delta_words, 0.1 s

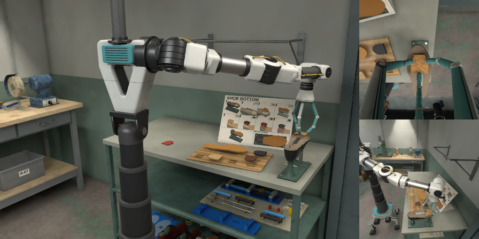R 580 517 1549, -7 99 -8, 40 -5 -91, 42, tips 0 -25 199, 25 14 199, -24 14 199. Base. Camera 1501, -1 27 96, 100 3 0

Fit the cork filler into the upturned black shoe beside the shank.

R left 1 down 7 close 15t500511498i487492496m515492496
